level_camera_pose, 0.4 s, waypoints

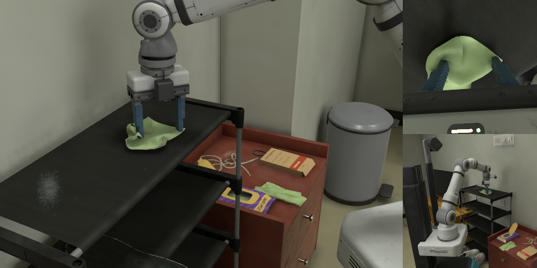R -91 429 836, -2 100 -1, 92 3 40, 72. Camera 797, -1 47 88, 100 2 0
R477607459498600499592503540072

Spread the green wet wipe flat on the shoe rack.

R474608458496600498592504540098
